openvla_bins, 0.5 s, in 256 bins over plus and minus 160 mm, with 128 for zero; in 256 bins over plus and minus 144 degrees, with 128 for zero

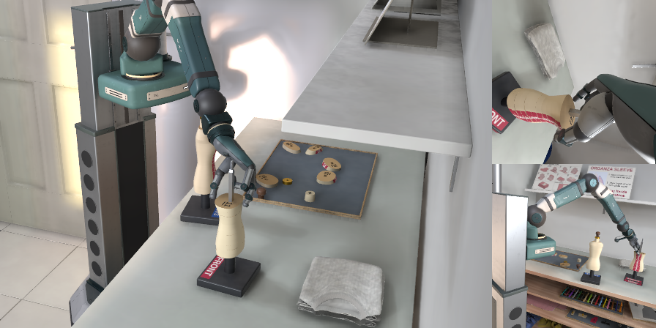R -36 76 1367, -28 94 -19, 91 19 -37, 46, tips 15 5 125, 15 88 126, 6 44 75. Base. Camera 861, 3 -91 -42

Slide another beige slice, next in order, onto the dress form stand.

145 98 167 129 125 127 82 128 132 128 128 123 128 128 128 127 128 128 128
